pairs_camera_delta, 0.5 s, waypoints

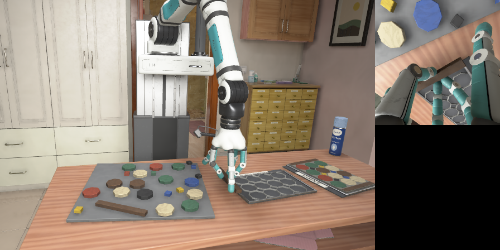R 119 150 848, -4 97 26, 95 -4 31, 16, tips 0 -16 147, 98 -32 141, 9 13 146, -9 13 147, -93 -30 143. Base. Camera 412, 4 -97 -26

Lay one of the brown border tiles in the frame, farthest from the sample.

position x=+43 y=+15 z=-5 rotation rx=+0.1 ry=-1.2 rz=-0.6 grip=-15 thumb thumb_x=+0 thumb_y=+5 thumb_z=-3 index index_x=+3 index_y=-1 index_z=-2 middle middle_x=-2 middle_y=-4 middle_z=-2 ring ring_x=+2 ring_y=-5 ring_z=-3 little little_x=-1 little_y=+0 little_z=-1 | base forward=+0 left=+0 turn_left=+0.0
